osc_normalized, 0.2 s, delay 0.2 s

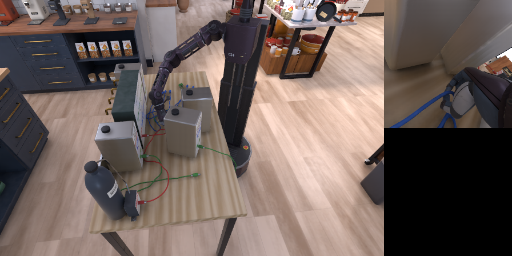R 525 -286 902, -1 0 -100, 59 81 -1, 0, tips 15 30 90, 17 38 90, 5 38 53, -8 35 48, -18 35 43. Base. Camera 1309 255 1830, -64 -30 -71, -42 91 0

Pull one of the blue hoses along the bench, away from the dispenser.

[0.000, -0.003, 0.219, 0.054, 0.082, -0.163, 1.00, 0.000, 0.000, 0.000, 0.000, 0.000, 0.000, 0.000, 0.000, 0.000, 0.000, 0.000, 0.000, 0.000, 0.000, 0.000, 0.000, 0.000, 0.000]
